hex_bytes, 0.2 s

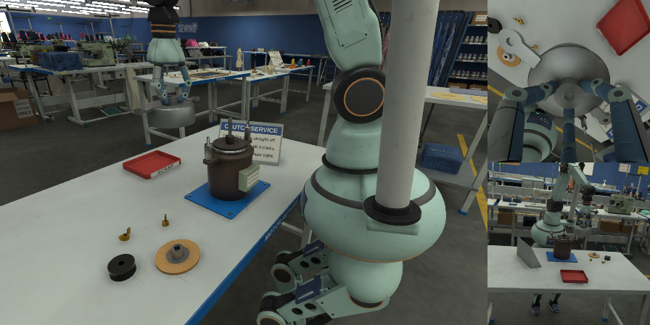R -199 152 710, 0 100 0, 32 0 95, 35, tips 0 -25 146, 23 13 146, -22 13 146. Base. Camera 467, 1 44 90, 100 -3 0

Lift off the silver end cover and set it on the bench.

95D7549BE800800800DBA800800800800800800800800800800800800
